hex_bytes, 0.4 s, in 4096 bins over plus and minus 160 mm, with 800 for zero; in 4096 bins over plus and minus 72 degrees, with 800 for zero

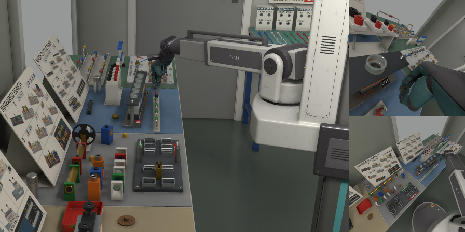R -53 791 2313, 0 100 0, -37 0 93, 20, tips 15 29 121, 23 64 123, 6 64 123, -8 28 67, -17 30 59. Base. Camera 849, 1 38 92, 100 -3 0

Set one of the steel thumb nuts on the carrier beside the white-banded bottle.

97B65F4827FE801760F447FD83C7F17F87E37FF8017E57F97FB8017EA8048067F3800800800
